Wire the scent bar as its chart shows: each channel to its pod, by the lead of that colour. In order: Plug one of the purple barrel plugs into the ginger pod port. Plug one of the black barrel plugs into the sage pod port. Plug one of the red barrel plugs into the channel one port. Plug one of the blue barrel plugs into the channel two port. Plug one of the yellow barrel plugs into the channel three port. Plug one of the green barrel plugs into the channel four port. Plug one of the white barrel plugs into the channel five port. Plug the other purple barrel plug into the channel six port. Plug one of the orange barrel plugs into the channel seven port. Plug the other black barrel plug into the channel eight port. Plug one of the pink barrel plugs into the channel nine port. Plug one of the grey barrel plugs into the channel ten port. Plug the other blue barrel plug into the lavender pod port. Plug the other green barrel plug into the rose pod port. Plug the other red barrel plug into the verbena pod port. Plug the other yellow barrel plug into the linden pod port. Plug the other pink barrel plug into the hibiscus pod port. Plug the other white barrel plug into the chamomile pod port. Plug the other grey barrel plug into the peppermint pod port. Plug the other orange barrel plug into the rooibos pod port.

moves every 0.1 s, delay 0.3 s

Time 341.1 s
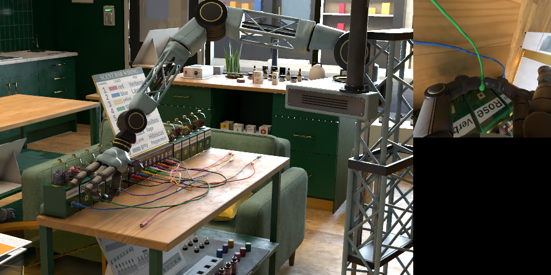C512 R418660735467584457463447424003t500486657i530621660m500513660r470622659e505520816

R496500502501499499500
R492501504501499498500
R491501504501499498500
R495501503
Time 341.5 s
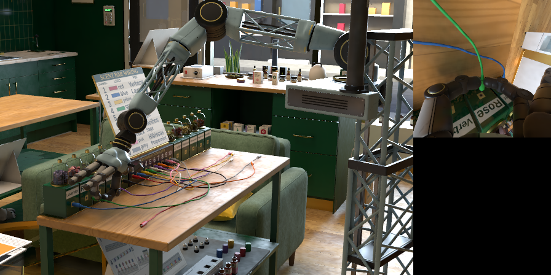C512 R418660735467584457463447424003t500486657i530626655m500513660r470626655e505520816

R497499501
R498499501
R497499501
R497500502
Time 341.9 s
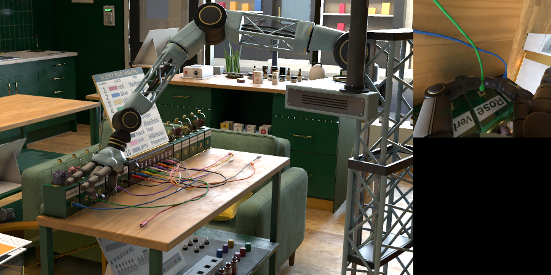C512 R415661736469585458463449423003t500486657i530626655m500513660r470626655e505523817

hold
R499499501
hold
hold
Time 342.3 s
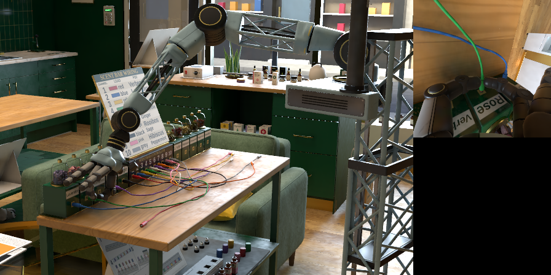C512 R414661737469585458463448423004t500486657i530626655m500513660r470626655e505524817

Rt500503499i500497502m500495497r500497502
Rt500506497i500494505m500489494r500494505
Rt500510494i500493506m500482489r500493506
R499500500t500514491i500492506m500477485r500492506
Rt500515491i500492506m500476484r500492506
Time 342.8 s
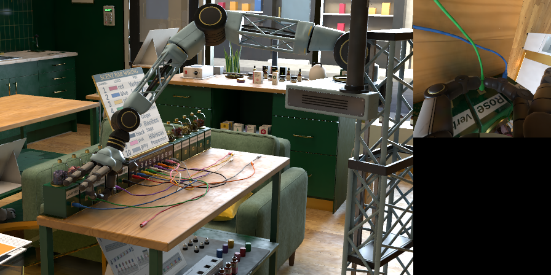C512 R414660737469585458463448423004t500486658i530624657m500513660r470624657e505524817

Rt500516490i500492506m500475483r500492506
R499500501i500492505r500492506
Ri500492505
R498500502i500492505
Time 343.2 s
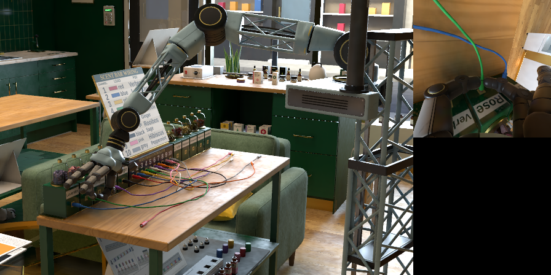C512 R414660737469585458463448423003t500486658i530616664m500512660r470618662e505524817

R496500502i500492505r500492506
R494501503i500492505
R493501504i500492504
R492501505
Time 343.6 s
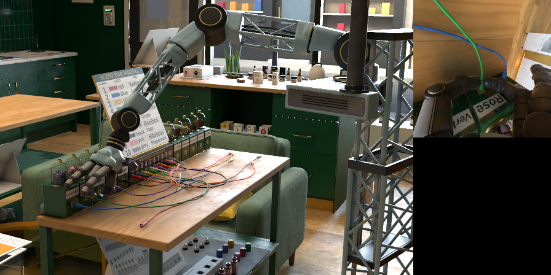C512 R414660737469585457463448423003t500486658i530605671m500512660r470617663e505524818

R492500505501500499500
R490500506i500498501
R489500506
hold
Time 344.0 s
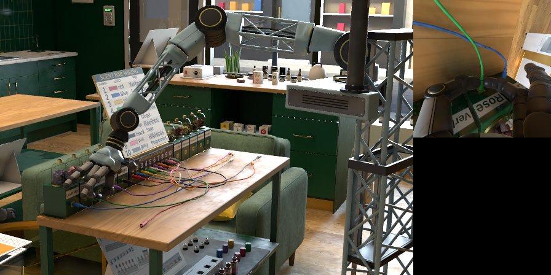C512 R413660737469585457464447423003t500486658i530597675m500512660r470617664e505526818

hold
R495500503
R498500502
R500500501
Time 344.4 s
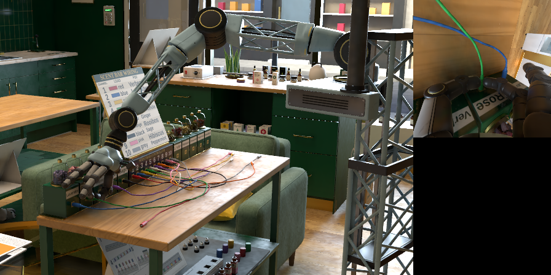C512 R412660738469585457464447423003t500486658i530595676m500512660r470617663e505527819

R501500501
R499500502
R497500503
R496500504
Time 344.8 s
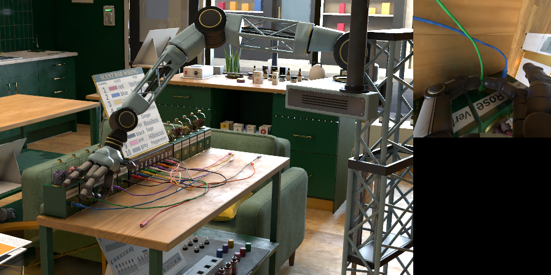C512 R412660738469585457464447423003t500486658i530595676m500512660r470617663e505526819

R495500504
hold
R496500503
hold
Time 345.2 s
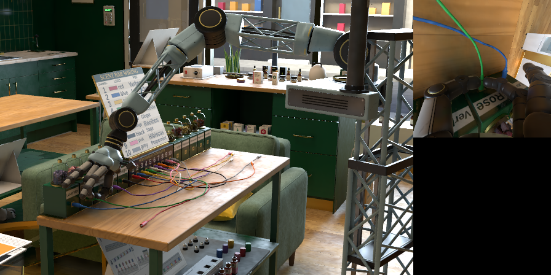C512 R412660738469585457464448423003t500486658i530595676m500512660r470617663e505527819

hold
R498500502t500508495m500486492r500496503
R499500501t500501500m500499500r500500501
Rt500499500m500501500
Rr500499500
Rt500499500m500501500r500497502
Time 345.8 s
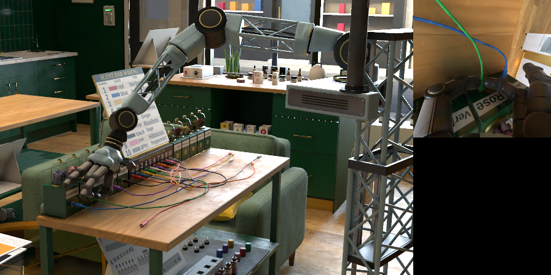C512 R412660738469585457464447423003t500485658i530595676m500512660r470617663e505526819

R500501501t500498500m500501500r500499500
R502498503t500495500i500502499m500505500r500501499
R505494504t500493499i500515492m500506499r500505496
R510488505t500495499i500519489r500507494
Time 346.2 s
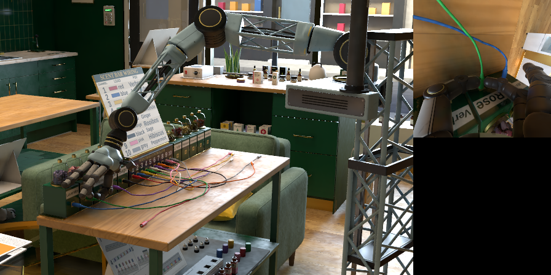C512 R412660738469585457464448423006t500484658i530595676m500513661r470616664e505526819

R513485504t500498500i500522486r500506495
R514484504i500515489r500505495
R514487502i500510492r500505496
R509491501t500501500
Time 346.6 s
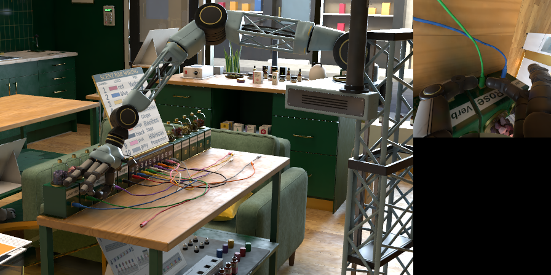C512 R414658739469585458463448423017t500478658i530607670m500518660r470618663e506522819

R505496500i500505496r500504497
Ri500505496r500505496
Ri500503497
hold
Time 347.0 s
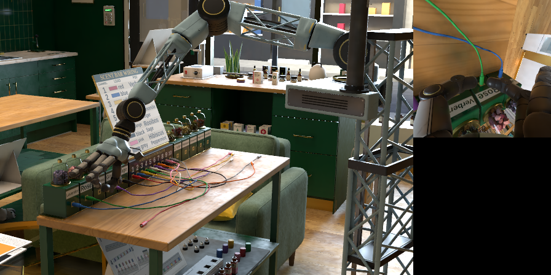C512 R419652740469585458463448423018t500478658i530621660m500519660r470621660e508514821

R504498497501497500500
R511494493502493499500i500503497
R516491489503488499500r500502498
R517491488505484500500
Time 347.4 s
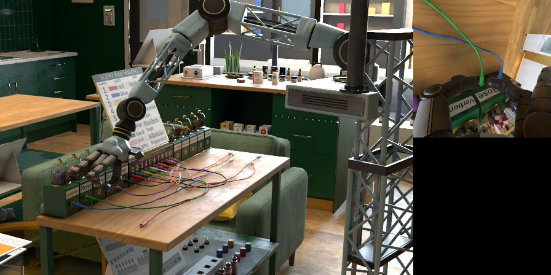C512 R419652740469585458463449423017t500479658i530623659m500519660r470623658e508514821

R515493489506482500500
R514493488506481500500
R514494489506482500500r500503497e499505502
R515495488505481501500e499504500
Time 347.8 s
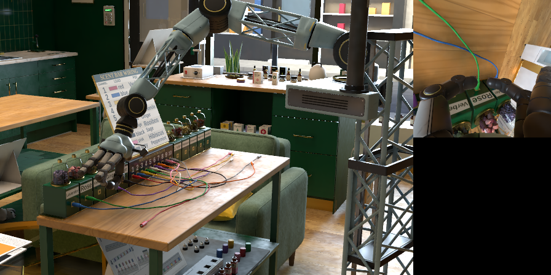C512 R425649736477588458478453414017t500479658i530622659m500519660r470623659e508513821

R514496488505481501500e499502497
R514496487506481501500e498502493
R514496487506482502500e498500492
R515497487505482503500
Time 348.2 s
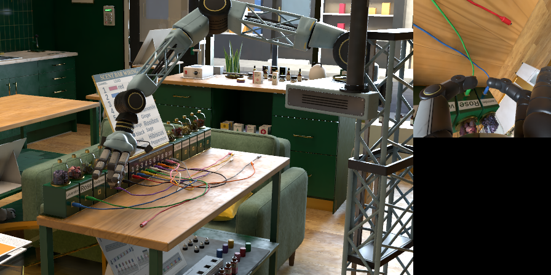C512 R431647731487591460502460408017t500479658i530622659m500519660r470622659e508514821

R515498487505482503500
R515499486505481503500
R514499486505481503500
R514500487504482504500
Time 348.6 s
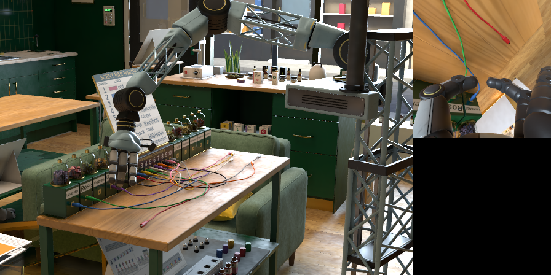C512 R437646726493593465527468409017t500479658i530622659m500519660r470622659e507513818

R514500486504482504500
R515501486504482504500
R515502486504481505500
R515503487503481505500
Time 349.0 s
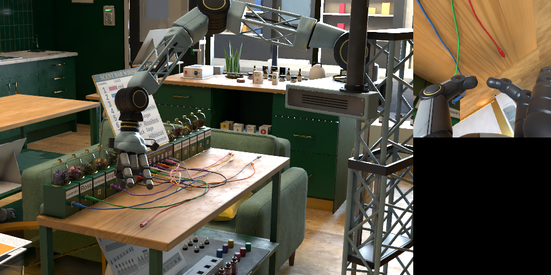C512 R443646721497595469551475418017t500479658i530622659m500519660r470622659e507513813

R515504487502481505500
R515505488502482505500
R515507487502482506500
R516508486502482506500
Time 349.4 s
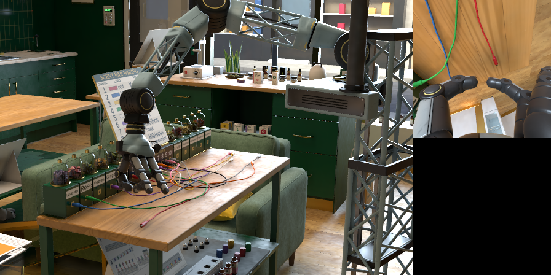C512 R448647715498596473573483433017t500479658i530622659m500519660r470622659e506512809

R517511486501486504500
R515512488500491502500
R511509492500496501500
R506504495e499503497
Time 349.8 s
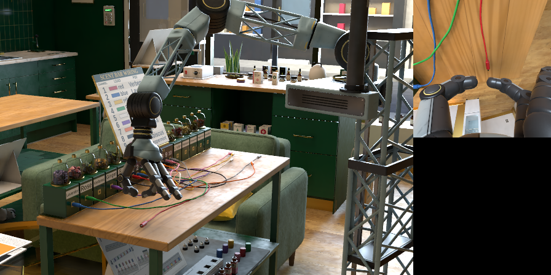C512 R454649711497597475587490451017t500479658i530622659m500519660r470622659e506512806

R502500498
hold
hold
R500512499500497500500t500502500i500503497m500499500r500502498
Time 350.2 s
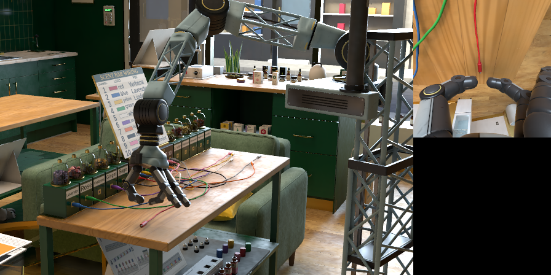C512 R458653707497597475591493459017t500479658i530622659m500519660r470622659e505514804

R499525498500494501500t500501499m500498499
R499535498500493501500t500506497i500500499m500490495r500499500
R498534499500495501500t500502500i500503497m500498500r500503497
R500528500500497500500t500504499i500502498m500494498r500503498
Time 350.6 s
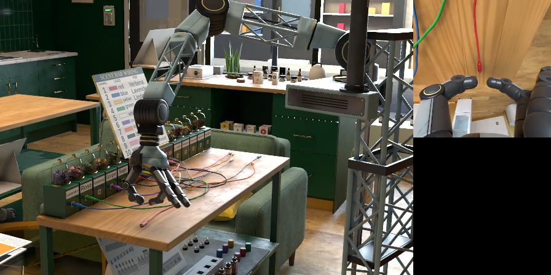C512 R458654707497597475591493460017t500479658i530622659m500519660r470622659e505515804

R500520500t500499502i500506495m500503503r500506495
R500510500t500499501i500503497
R500503500500500501500i500505496
R501503500i500504496
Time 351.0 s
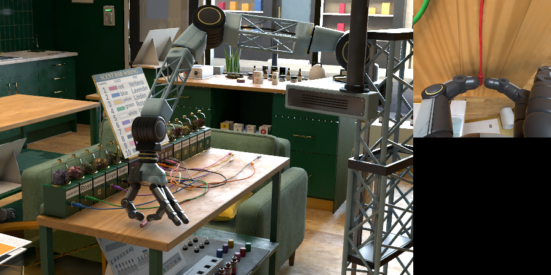C512 R458668706499597475594493467007t500483657i530619662m500513658r470621660e502527801

Rt500497503i500503498
Ri500505496m500501501
R501503501t500501502i500503497m500497500
Rt500503502m500496501
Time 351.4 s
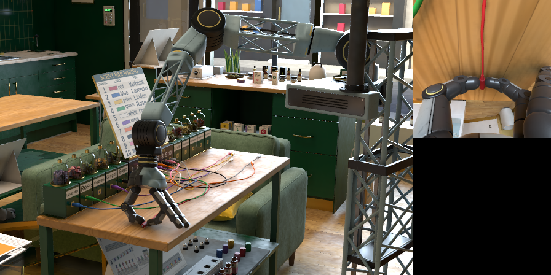C512 R458669706498597475594494467009t500484656i530621660m500516660r470624657e502527800

R501503502
Rt500501500m500496498
Rt500506496i500499500m500487492r500497503
R502504501t500511492i500496503m500478485r500493506
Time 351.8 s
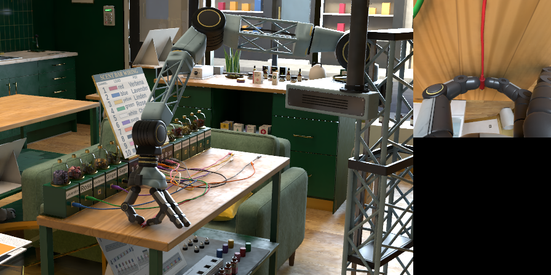C512 R458669706497597475594494467007t500484656i530623659m500514660r470624657e502527800

Rt500513492i500493506m500477484r500491507
Rt500514493i500492506m500476485r500492506
R501501501i500491506r500492506
R501498501t500514492i500491507r500492505
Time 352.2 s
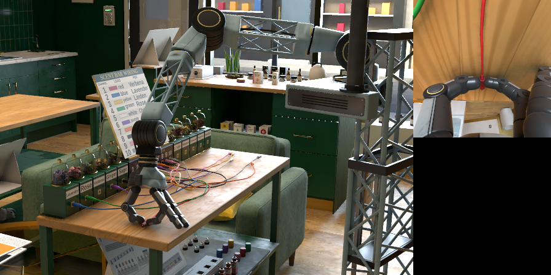C512 R458669707498597475594493467004t500485656i530619662m500513659r470620661e502527801

R500494501m500476484r500492505
R499490500i500492506r500492505
R500486500r500492505
R501483500t500511493i500496502m500480487r500492504e502489505
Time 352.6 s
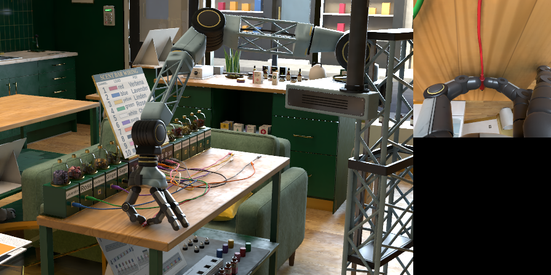C512 R458669707499597475594492467004t500486657i530615665m500513660r470609669e502527802

R500482500t500508496i500496502m500485492r500493503
R500483501t500506497i500496502m500489494r500495502
R500487500i500494503r500495502
Ri500494503
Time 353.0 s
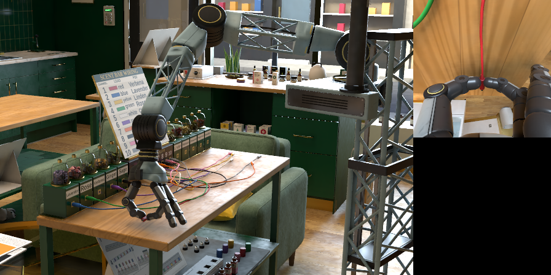C512 R458663707498597475594494467004t500486657i530607671m500513660r470599675e503522803

R501499500
Ri500495502r500499500
hold
R500498501500501500500i500496502r500501500
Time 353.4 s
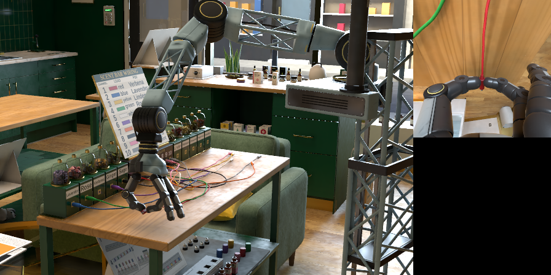C512 R458659707498597475594494467004t500486657i530600674m500513660r470594677e504520804

R498489503500505499500
R495480506500509499500
R493476509500514499500
R491479513500518498500t500508495m500487492
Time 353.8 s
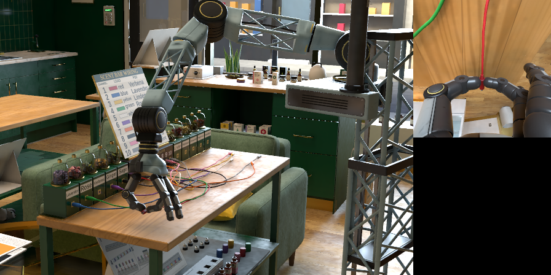C512 R458659707498597475594493466004t500486657i530596676m500513660r470594677e504519804

R490484515500520497500t500509494m500484490
R489487517500520497500t500511494m500482489
R488490519500520498500t500512493m500480487
R488492520500520498500t500514491m500478485
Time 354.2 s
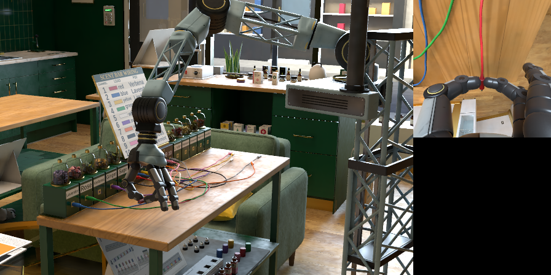C512 R455650711495597476585491447004t500486657i530595677m500512660r470594677e506509805

R488495521500520498500m500476484
R488497521499520498500t500515491m500475484e503491504
R488498521499520499500e503492504
R487499522499520499500e503492502
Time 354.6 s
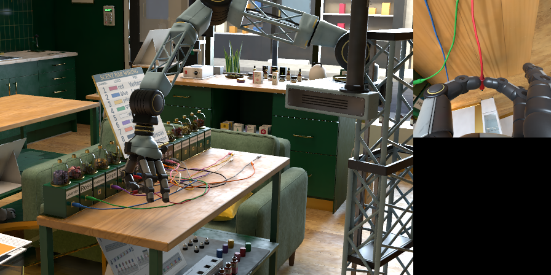C512 R450647719491597477566489426004t500486657i530595677m500513660r470594677e508503805

R488500521499519499500
R488501521499519498500
R488502520499520498500
R487504521499520499500
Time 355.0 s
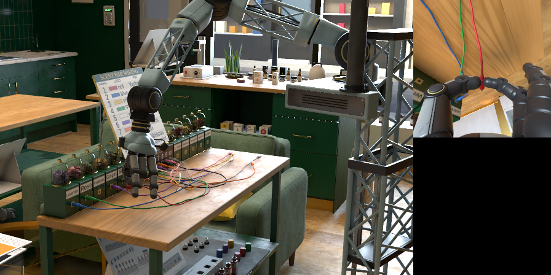C512 R446646726488597479546486412003t500486657i530595677m500512660r470594677e509501807

R487505519499520499500
R487506519499520499500
R487507518498520499500
R487509518498520499500
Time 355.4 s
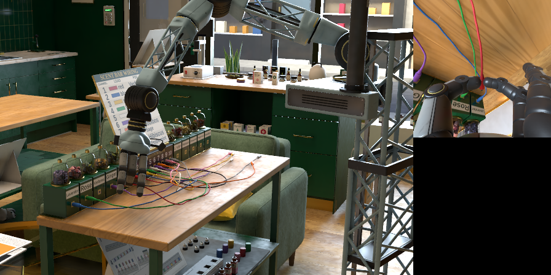C512 R440648735484597481516484403003t500486657i530595677m500512660r470594677e510499806

R487511518498520499500
R487512517499519500500
R486515518499518500500
R485516516499516500500
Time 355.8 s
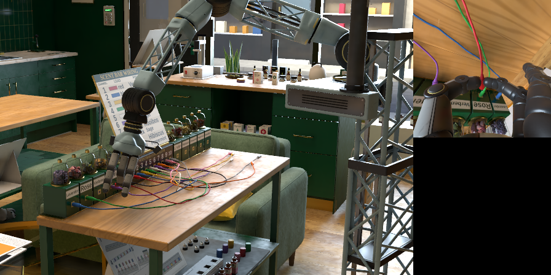C512 R435650742482597483491481402003t500486657i530595677m500512660r470594677e509499804

R485517516499511500500
R488515512499506501500
R494510507
R498503503t500514491i500499500m500477485
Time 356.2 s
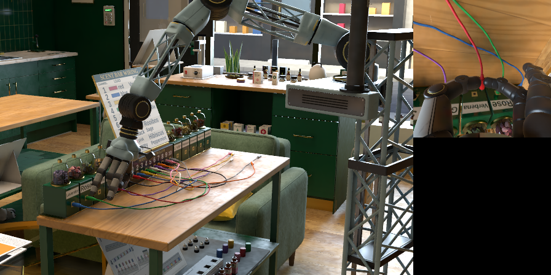C512 R428657749478597487464480409003t500486657i530595677m500512660r470594677e507504801

Rt500511493i500498500m500482489r500498500
Rt500508496i500497501m500487493r500497501
Rt500507496m500488494r500499500
Ri500514493r500515493
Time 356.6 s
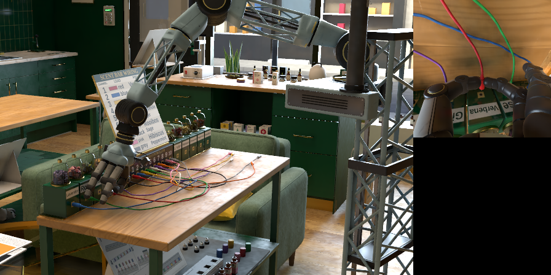C512 R426660752477596487462479410003t500486657i530594677m500512660r470594677e507506801

Ri500516492m500488493r500516492
Ri500515492r500515491
Ri500515490r500515490
Ri500514490r500514490
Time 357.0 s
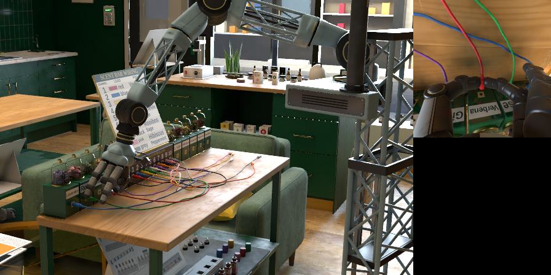C512 R426660752477596487462479410004t500486657i530603672m500512661r470603672e507506801

Ri500514489r500512491
Ri500510492r500510492
hold
hold
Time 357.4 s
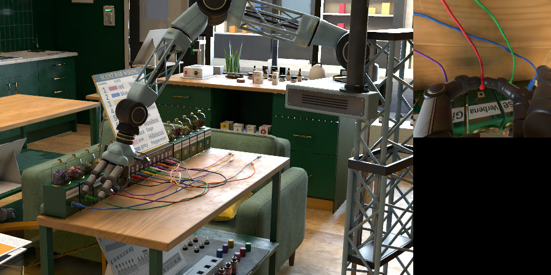C512 R426660752477596487462479410004t500486657i530620661m500512661r470620661e507506801

hold
R496500502500499499500
R493500504500499498500
R492500505
R495499503
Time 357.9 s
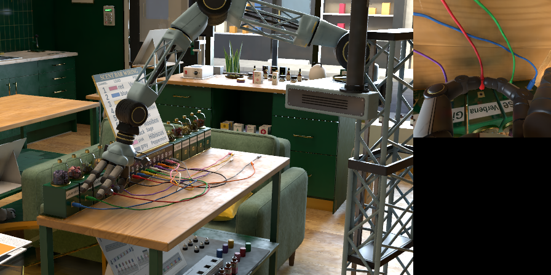C512 R425660752478597487462479410004t500486657i530626656m500512661r470627655e506507802

R497499502
R497500501
R497500502
R497500501
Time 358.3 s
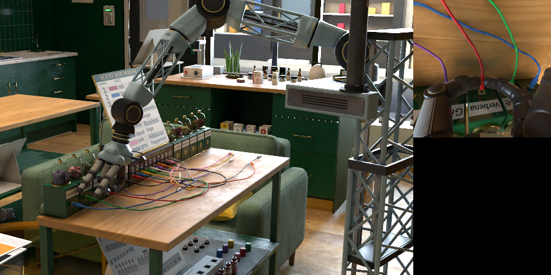C512 R423660753479597487462479410004t500486657i530626656m500512661r470627655e506509804

R498499501500500500500r500502498
Rr500505495
hold
hold
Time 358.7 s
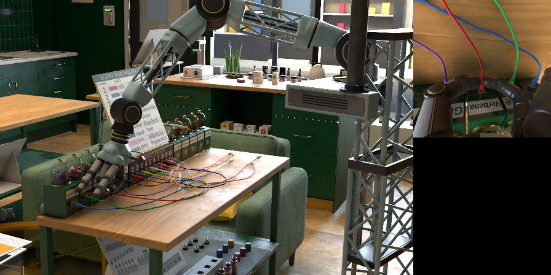C512 R422661754479597487463479409004t500486657i530626656m500512661r470627655e506510805

hold
R498499501500500500500
R497499502500499500500
R496499503
R494499503499499500500r500496504
